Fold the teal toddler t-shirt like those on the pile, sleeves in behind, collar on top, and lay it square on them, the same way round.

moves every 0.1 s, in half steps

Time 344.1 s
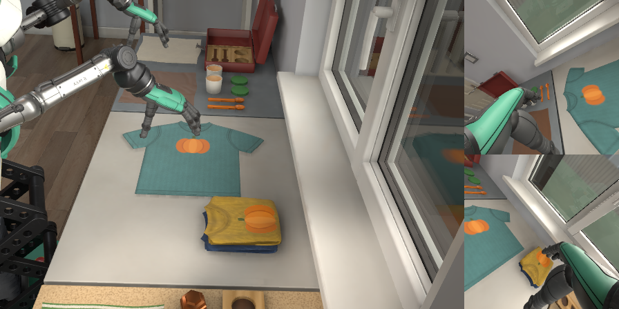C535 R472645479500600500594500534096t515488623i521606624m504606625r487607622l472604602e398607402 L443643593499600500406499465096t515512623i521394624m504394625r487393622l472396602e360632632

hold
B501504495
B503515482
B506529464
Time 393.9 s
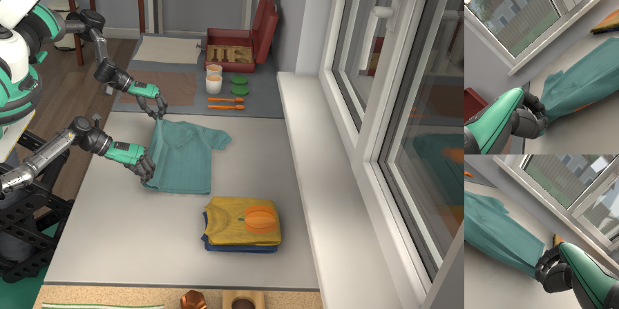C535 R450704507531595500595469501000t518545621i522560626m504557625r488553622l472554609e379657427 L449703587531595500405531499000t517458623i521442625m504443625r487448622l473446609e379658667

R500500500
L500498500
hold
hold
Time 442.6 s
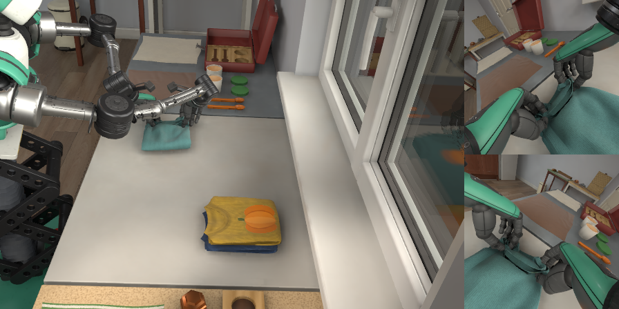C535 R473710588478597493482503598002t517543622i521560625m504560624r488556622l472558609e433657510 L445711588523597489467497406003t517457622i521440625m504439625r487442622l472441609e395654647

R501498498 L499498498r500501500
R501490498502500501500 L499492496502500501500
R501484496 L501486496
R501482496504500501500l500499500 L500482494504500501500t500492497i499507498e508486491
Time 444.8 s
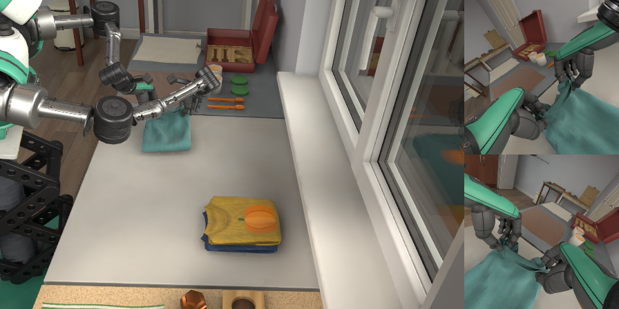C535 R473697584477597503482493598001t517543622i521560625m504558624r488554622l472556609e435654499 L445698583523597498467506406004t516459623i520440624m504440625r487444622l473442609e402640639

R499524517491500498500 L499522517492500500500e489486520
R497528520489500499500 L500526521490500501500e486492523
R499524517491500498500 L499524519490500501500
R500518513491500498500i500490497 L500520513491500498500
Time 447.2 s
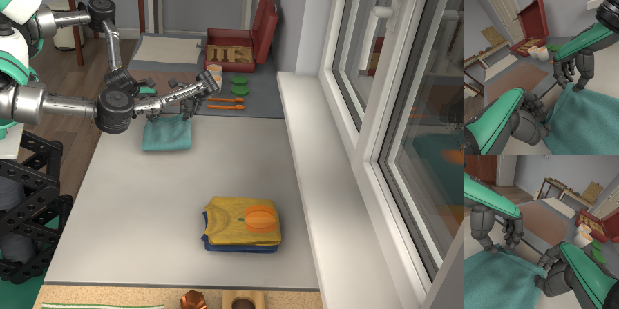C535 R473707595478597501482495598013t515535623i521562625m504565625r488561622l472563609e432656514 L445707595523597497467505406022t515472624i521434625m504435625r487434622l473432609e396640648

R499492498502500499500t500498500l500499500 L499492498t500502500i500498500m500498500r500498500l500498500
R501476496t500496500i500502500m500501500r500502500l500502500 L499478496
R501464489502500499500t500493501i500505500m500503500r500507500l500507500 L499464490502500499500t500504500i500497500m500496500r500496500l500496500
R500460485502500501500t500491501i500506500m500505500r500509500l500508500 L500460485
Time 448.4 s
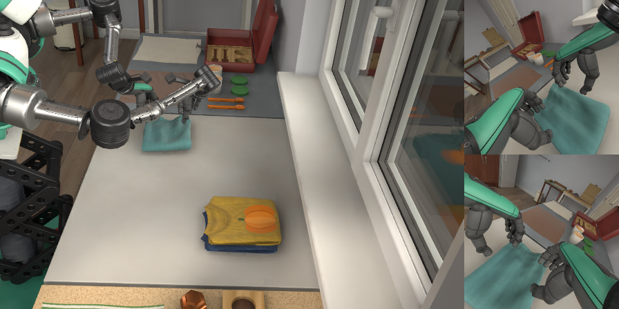C535 R473693573478598500482496598043t515518624i521576625m504576625r488577622l472578609e435652492 L446693573523597496467503406044t515482624i521424625m504424625r487423622l472421609e404629631

R502502445496500499500r500502500l500502500 L500502446t500502500m500499500
R501506448r500501500 L502506449t500501500i500499500l500499500
R502506449498498501500t500499500i500501500m500501500r500501500 L502506449498500499500t500501500m500499500r500499500l500499500
R502510451496498501500t500499500 L502510451496500499500
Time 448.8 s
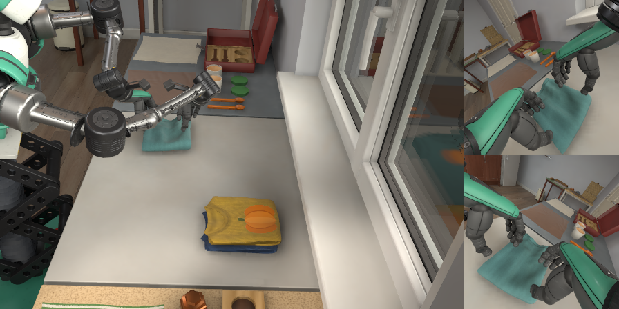C535 R473694564478598498482498598045t515517624i521577626m504577625r488578622l472580610e434652483 L446694564523597494467502405046t515483624i521423625m504423625r487423622l472420609e408631622

R501514454t500498500i500501500r500501500l500501500 L501514454t500501500i500499500m500499500r500498500l500499500
R501518456t500499500 L501520456
R501520462498500501500 L499520463498502499500
R500512479 L499512477
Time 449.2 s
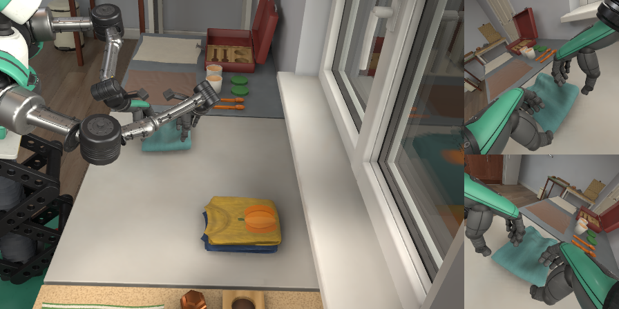C535 R474697555478597496481499598047t515516624i521578626m504578625r488579622l472581610e432654477 L446698554523597492467500406047t515484624i521422625m504422625r487421622l472419609e409634614

R498504494 L498502494498500501500
hold
hold
R505514503506496500500t500501500i500499500m500499500r500499500 L501514498506496500500t500499500i500501500m500501500r500502500l500501500
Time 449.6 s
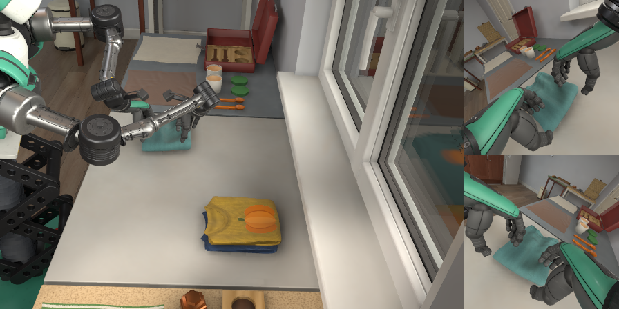C535 R474698555478597496481500598047t515516624i521578626m504578625r488579622l472581610e432654477 L446698554522597492467500406047t515484624i521422625m504422625r487421622l472419609e409635614

R508528506511494501500t500504500i500498500r500497500l500497500 L505528496513492500500t501496500i500502500r500503500l500503500e504534472
R506536507515492502500t500502500m500498500r500498500l500499500 L505536494515490500500t500498500m500502500l500502500e504546465
R504532507515490502500t500504500i500497500m500499500r500498500l500497500 L505532496515490500500t500497500m500501500l500502500e503542468
R502526506511492501500t500509499i500495499m500497500r500496500l500494500 L501526498510494499500t500492499i500504500m500503500e501532475
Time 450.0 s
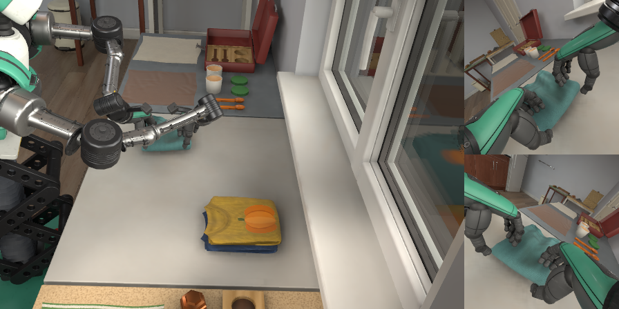C535 R475704556477597504475490596042t515519624i521575626m504576625r488576622l472578610e431658479 L447705554522597503473509404043t515481624i521424625m504424625r487424622l472422609e410642608

R501522504506496500500t500501500i500499500m500500501r500497500l500497500 L500522500506496500500t500499500i500501500m500500501r500501500e498528486
R499518502504498499500t500498500m500499500r499500500l500501500 L498520501504498501500t500496500i500503500m500502500r500506500l500506500e498524492
R499520502504498499500r500501500l500502500 L498520501504498501500t500504501i500499500m500501500r500501500l500501500e498522492
R499518502504496501500 L499518498504498501500l500499500
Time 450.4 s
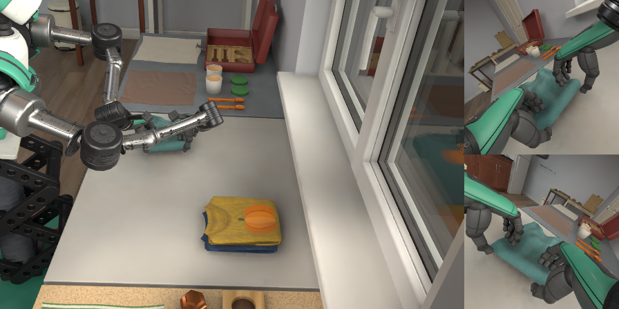C535 R475709557477597507473487595040t515519624i521574625m504575625r487575622l472577610e431661480 L447709554522597507475512404038t515479624i521426625m504425625r487427622l472425609e410647605

R501514502 L502514499504496499500t500503500i500499500
R499512502502498501500 L500512500
R500510500502498499500 L499510498502498499500r500499499
R500508500502498499500m500500501
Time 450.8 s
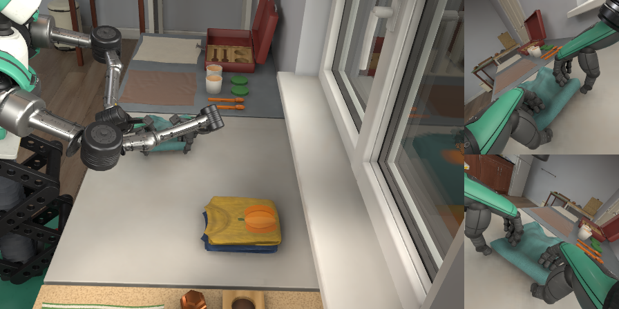C535 R475710557477597509471485595040t515519624i521574625m504574624r488575622l472577610e431662482 L447711554522597510477515404041t515481624i521426625m504425625r487425621l472423609e409648603

Rr500501500 L500506500
Lr501500500
Rm499501501
Rm499502501
Ri499500500
Rm500502502 Li499500500
Lr499500501
Ri500501500r500499500
Lt500500501
Rm499503501 Lm499501501
Rt500501500i501500500m499500500r500496500l500496500 Lm499500500r500504500l500504500
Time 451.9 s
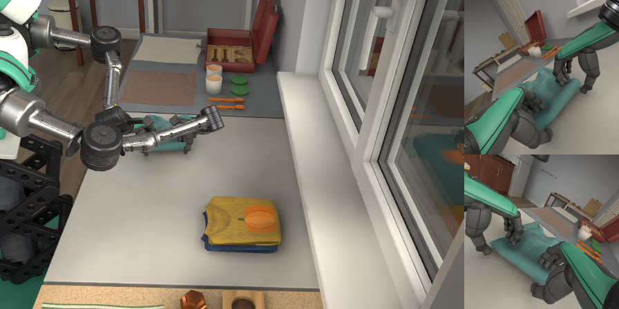C535 R475710557477597509471484594040t515519624i521575625m504574625r488575622l472577610e431662482 L447711554522597510477515404041t515481625i520426625m504425625r487425622l472423609e409648603

R499506502t500506500i500497500m500498500r500493500l500494500 L501506504t500494499i500503500m500502500r500506500l500506500
R497506505t500501500i500498500r500498500l501500500 L502506506t501488497i500507499m500504499r500506500l500506500
R498504507t500501500i500499500m500500501r500497500l501497500 L502506508t501482496i500510499m500505499
R498504507t500505499i500497499m500499500r500496500l500496500 L502504506m500504500r500503500l500503500
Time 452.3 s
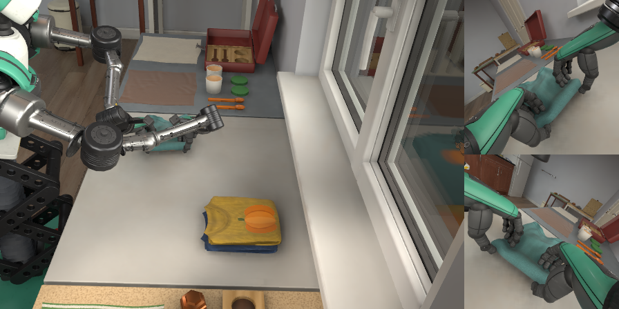C535 R475710558477597509471484594035t515521624i521572625m504571625r488571622l473574610e431662482 L447711555522597510477515404025t516470623i520431625m504429624r487430622l472429609e409648604

R498504507t500501500i500499500m500500501r500498500l500500499 L502504506t501487497i500508499m500505500r500504500l500503500
R498504507t500504500i500496500m500497500r500495500l500497500 L500504506t500491497i500507498m500506499r500504500l500504500
R498504507m500497501l500497500 L500504506t500492498i500506498m500506499r500504500l500504500
R498504507t500504500i500496500m500497501r500495500l500495500 L502504506i500506499m500505500r500504500l500504500
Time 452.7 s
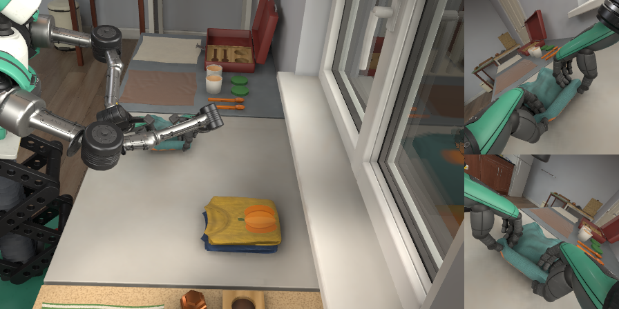C535 R474710559477597509471484594027t515525624i521568625m504566624r488566622l472569609e431662483 L447711556522597510477515404009t517460620i520438623m504434623r487435622l472433609e409648605

R497504505t500504500i500496500m500498501l500495500 L502502506
R497504505t500508500i500492500m500497501r500495500l500495500 L502502506t500494498i500506499m500504500r500503500l501502500
R497506505t500504500i500497500r500495500l500495500 L502504506t500492498i500506499m500504500r500503500l501503500
R499506504t499504500i500496500m500497501l500496500 L502504506i500506498r500503500
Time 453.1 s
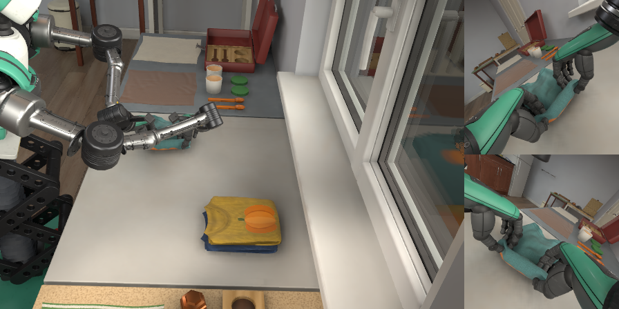C535 R474710560477597509471484594017t516530624i521562625m504562624r488561622l472563609e431662483 L447711557522597510477515404006t517460621i521440624m504437624r487438622l473437609e409648606

Rt499504500i500496500m500497501 Lt500491497i500507498m500503499
Rt499505500 Lt500491497i500508498m500504500r500503500l500502500
R500506500t500506498i500498499m499500500r500496500l500497500 L501504502501500502500
Rt501514496i500494498m500497499r500495500l500496500 Lt500490497
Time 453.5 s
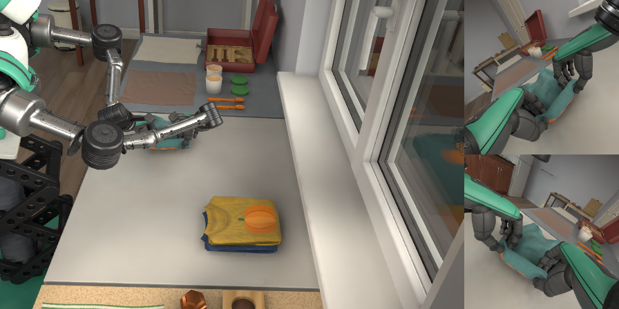C535 R474710561477597509471484594013t515531625i521560625m504559625r488559622l472560609e431662483 L448711557522597510477515404005t518459622i521440625m504440624r487441622l473439609e409648606

Rt502521493i500490497m500495499l500496500 Lt499489496i499509497m500503499r500502500l500502500
Rt502520493i499490497m500495499 Lm500504499r500502500
Lt499489496l500502500
Ri499490496m500495498 L500506500r500502499
Li500510497
Rr500498499l500499500
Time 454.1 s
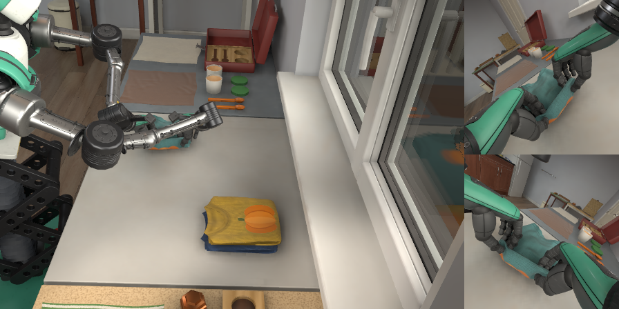C535 R474709561477597509471484594005t516538623i521558625m504559624r488555622l472556609e431662483 L448711557522597510477515404004t517459622i521440625m504441624r487443621l473442609e409648606

Lt500488496
Lr500501500l500501500
Rr500499500 Lm500504499r500502500
Li500511497
hold
Lt499487495m500505498l500501500
Li499511496r501502500
R499500498 L500498500498500501500
R500492500 L501490502e502488506
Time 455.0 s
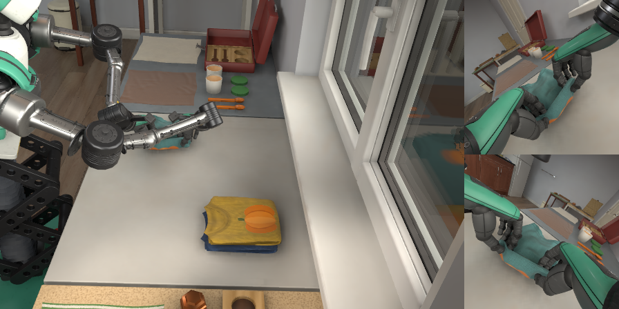C535 R474709561477597509471484594005t516538623i521558625m504559624r487554622l472555609e431662483 L447710557522597510477515404003t518459623i521440626m504441624r488445622l473444609e409648606

R501484502 L499482504e502480508
R501478504498500501500 L500476506498500499500e502476508
R500470506498500499500 L498472507e501476510
R498468509498500499500 L500470506e500474513
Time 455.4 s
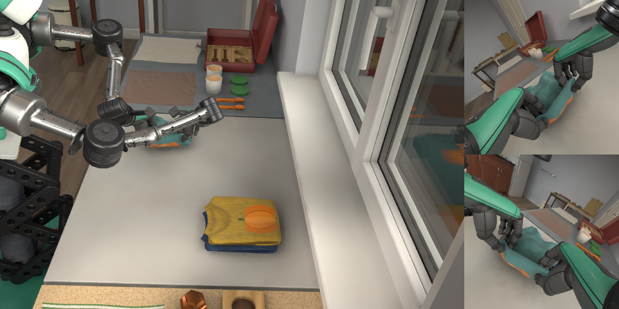C535 R474705561477597508471485595005t516539623i521558625m504558624r487554622l472555609e432660483 L448706558522597509477514404003t517459623i521441625m504441624r488446622l473444609e410644608

R499468511 L498468509498500501500e500474515
R500466513498502501500e506478507 L500464513e499472519
R499462517 L499462519498502501500e497470526
R498458521498502501500 L499458523e496466528
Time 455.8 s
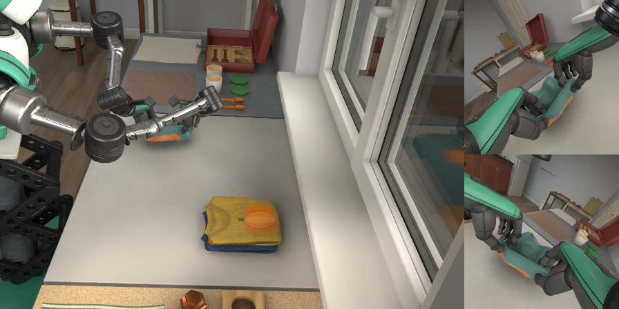C535 R474698564477597507472487595005t516539623i521558625m504558624r487554622l472555609e433656484 L448699561522597507476513404003t517459623i521441625m504442624r488446622l473444609e410638611

R497456526498502501500 L498458528498502501500e495466531
R500454527 L498456530e493458531
R500468521 L501468523i500511496e494466521
R498486509 L499486511500500500500
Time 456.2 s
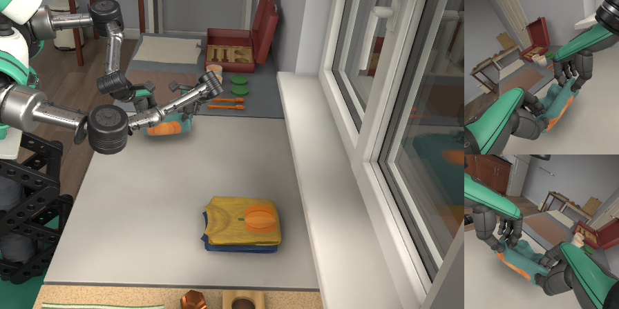C535 R474690569477597506473487595005t516539623i521558625m504558624r487554622l472555609e434653488 L447691566522597506475512404003t517459623i521441625m504442624r488446622l473444609e409631617

L500496500
Ll500501500
hold
hold
